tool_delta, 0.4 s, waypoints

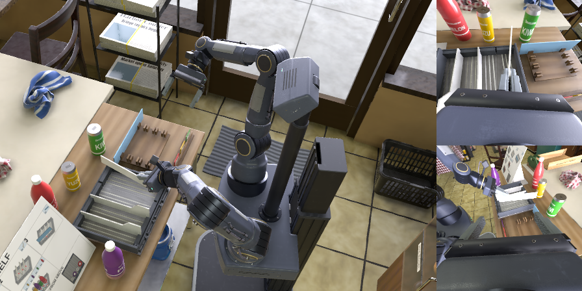R -46 1279 1210, -43 46 -78, -87 3 49, 110. L -162 1420 953, -69 60 40, 50 0 87, 3. Base. Camera 2383, 6 79 61, 100 -8 0

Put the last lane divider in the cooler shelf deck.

R500500500 L469481494519500486497
